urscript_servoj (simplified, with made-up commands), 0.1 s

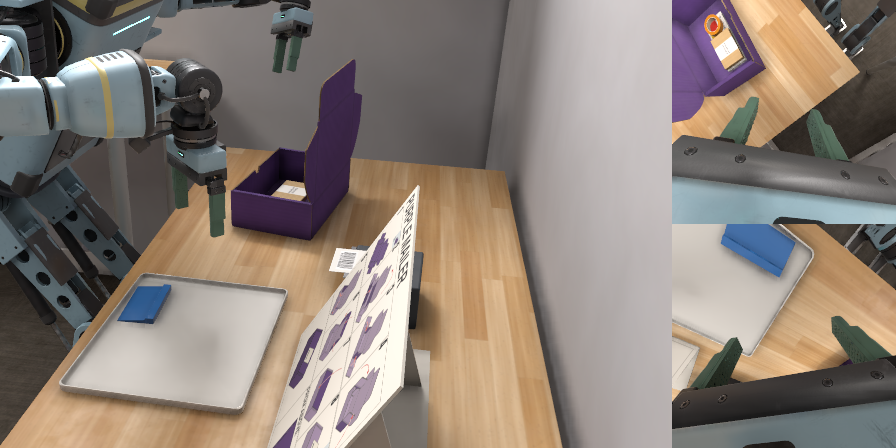R joints 117 75 -88 116 89 -90 -5, 434 -386 129, 1 0 -100, -73 68 -1, 110. L joints 112 62 -69 118 -70 85 -84, 428 211 216, -6 -43 -90, -63 72 -30, 60. Torso joints 386. Base. Camera 815 -1403 656, -14 88 -45, 98 18 4
right: servoj([2.0383, 1.3096, -1.5335, 2.0313, 1.5601, -1.5790, -0.0956])
right: rq_move(0)
left: servoj([1.9473, 1.0740, -1.2074, 2.0637, -1.2140, 1.4826, -1.4627])
left: rq_move(115)
set_torso([0.386])
set_base([0.000, 0.000, 0.0000])

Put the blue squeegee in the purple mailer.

right: servoj([2.0154, 1.4108, -1.5222, 2.0502, 1.5538, -1.5698, 0.0838])
left: servoj([1.9480, 1.0735, -1.2074, 2.0635, -1.2141, 1.4835, -1.4622])
set_base([0.000, 0.000, 0.0003])
